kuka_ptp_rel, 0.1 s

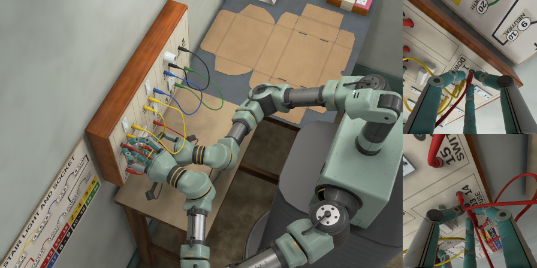R joints 59 1 -80 94 6 -92 -17, 626 132 200, 97 21 -14, -25 81 -54, 21, tips 0 -18 147, 16 9 147, -16 9 147. L joints 74 56 -73 126 24 -69 -16, 626 218 349, 98 -18 -8, 20 90 39, 21, tips 0 18 147, 16 -9 147, -16 -9 147. Torso joints 365. Base. Camera 155 766 1660, 20 -45 -87, -91 -41 0

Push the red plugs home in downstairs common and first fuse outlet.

R: GRIP(20.9)
L: GRIP(20.3)
